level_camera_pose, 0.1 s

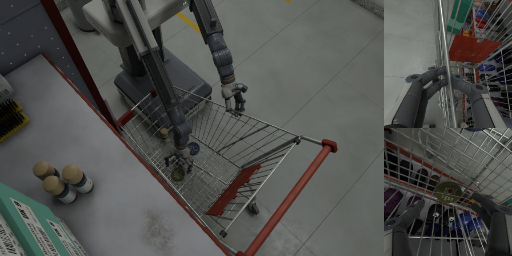R -70 1418 498, -10 92 -37, 98 2 -22, 91, tips 0 -55 145, 12 53 147, -12 53 147. L 187 1118 630, 29 77 -57, -70 -24 -68, 0, tips 0 4 144, 12 -8 145, -12 -1 144. Camera 1974, 0 89 45, 100 0 0
R482854375490592463598502478091t500500500i500500500m500500500 L547780407529577443430476432000t500500500i500500500m500500500

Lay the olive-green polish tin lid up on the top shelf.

R482857374490592463598502478090t500502500 L547780408528577443430476433000t500477485i500518491m500515491
